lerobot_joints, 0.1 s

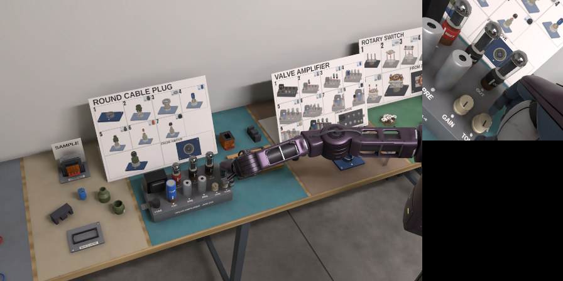R joints 83 -10 -99 33 55 -78 89, 658 21 80, 0 -2 -100, 78 -62 1, 18, tips 13 18 104, 13 61 105, 6 36 62, -8 34 55, -18 33 49. Torso joints 681. Base. Camera 360 913 1162, 27 -67 -69, -91 -41 4
{"j1.pos": 83.3, "j2.pos": -9.9, "j3.pos": -99.0, "j4.pos": 33.2, "j5.pos": 54.6, "j6.pos": -78.0, "j7.pos": 89.2, "grip.pos": 22, "thumb_x.pos": 12.8, "thumb_y.pos": 18.1, "thumb_z.pos": 104.3, "index_x.pos": 12.7, "index_y.pos": 60.8, "index_z.pos": 105.2, "middle_x.pos": 5.7, "middle_y.pos": 36.2, "middle_z.pos": 61.7, "ring_x.pos": -8.2, "ring_y.pos": 33.7, "ring_z.pos": 54.7, "little_x.pos": -18.1, "little_y.pos": 32.6, "little_z.pos": 49.1, "t1.pos": 681.4, "forward.pos": 0.0, "left.pos": 0.0, "turn_left.pos": 0.0}

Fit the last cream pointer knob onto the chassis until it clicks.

{"j1.pos": 83.7, "j2.pos": -8.9, "j3.pos": -98.9, "j4.pos": 37.6, "j5.pos": 54.3, "j6.pos": -80.1, "j7.pos": 91.8, "grip.pos": 22, "thumb_x.pos": 13.0, "thumb_y.pos": 17.9, "thumb_z.pos": 104.4, "index_x.pos": 12.7, "index_y.pos": 60.5, "index_z.pos": 105.2, "middle_x.pos": 5.7, "middle_y.pos": 36.2, "middle_z.pos": 61.9, "ring_x.pos": -7.9, "ring_y.pos": 33.5, "ring_z.pos": 54.8, "little_x.pos": -18.0, "little_y.pos": 32.6, "little_z.pos": 49.8, "t1.pos": 681.3, "forward.pos": 0.1, "left.pos": 0.2, "turn_left.pos": 0.0}
